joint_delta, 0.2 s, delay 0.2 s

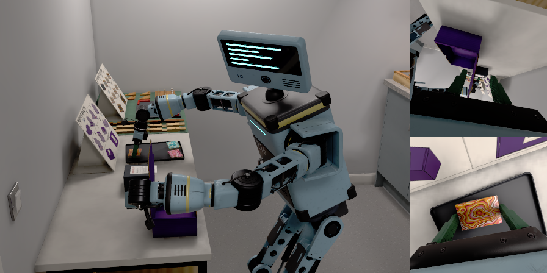R joints 101 63 -97 53 95 -61 2, 558 -632 21, 24 -6 -97, -22 -98 0, 92. L joints 104 34 -78 49 131 -90 96, 610 211 185, -16 -76 -63, 98 -18 -2, 52. Torso joints 455. Base. Camera 761 1591 969, -23 -90 -37, -97 25 -1

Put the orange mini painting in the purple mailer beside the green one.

R531515506525484466512488 L500502500503500501501500 B500500500
